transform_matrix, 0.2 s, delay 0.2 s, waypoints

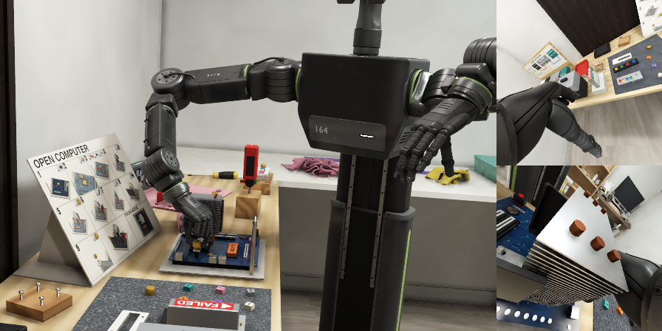R 345 -256 62, 0 1 -100, -28 96 0, 9, tips 12 24 105, 13 55 105, 5 37 56, -8 34 50, -18 34 46. L 494 294 351, 0 0 -100, -87 50 0, 81, tips 13 10 103, 18 -89 104, 3 -90 105, -11 -90 102, -24 -88 86. Base. Camera 1341 517 513, -82 -53 -20, -55 83 6
right matrix: -0.961 -0.278 0.004 0.345 -0.278 0.961 0.006 -0.256 -0.006 0.005 -1.000 0.062; gripper: 0.009; thumb: 0.012 0.024 0.105; index: 0.013 0.055 0.105; middle: 0.005 0.037 0.056; ring: -0.008 0.034 0.050; little: -0.018 0.034 0.046
left matrix: -0.501 -0.866 0.002 0.494 -0.866 0.501 -0.002 0.294 0.001 -0.003 -1.000 0.351; gripper: 0.081; thumb: 0.013 0.010 0.103; index: 0.018 -0.089 0.104; middle: 0.003 -0.090 0.105; ring: -0.011 -0.090 0.102; little: -0.024 -0.088 0.086
base: 0.000 0.000 0.000

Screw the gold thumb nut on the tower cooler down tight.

right matrix: -0.963 -0.269 -0.003 0.345 -0.269 0.963 0.007 -0.255 0.002 0.007 -1.000 0.063; gripper: 0.000; thumb: 0.012 0.023 0.105; index: 0.013 0.057 0.105; middle: 0.005 0.037 0.057; ring: -0.008 0.034 0.052
left matrix: -0.497 -0.868 0.006 0.494 -0.868 0.497 -0.003 0.295 -0.001 -0.007 -1.000 0.351
